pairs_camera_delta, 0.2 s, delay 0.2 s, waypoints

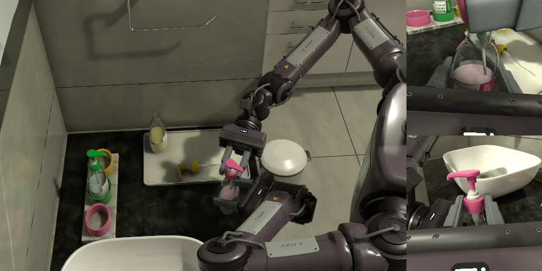R 66 87 1308, -34 79 -51, -94 -25 23, 30. L 58 143 1381, -82 -12 57, 50 -64 59, 65. Base. Camera 2014, 0 -68 -73

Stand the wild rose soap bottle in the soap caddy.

R: position x=-1 y=+3 z=+7 rotation rx=-0.2 ry=-0.1 rz=+0.0 grip=-30 | L: position x=+0 y=+0 z=+0 rotation rx=-0.1 ry=-0.6 rz=-0.7 grip=-10 | base forward=+0 left=+0 turn_left=+0.0
